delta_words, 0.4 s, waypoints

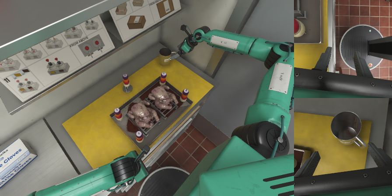R 188 697 772, -51 82 26, 46 1 89, 108. L -12 764 111, 36 90 24, 56 0 -83, 49. Base. Camera 856, 0 86 52, 100 0 0

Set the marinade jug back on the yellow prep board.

done
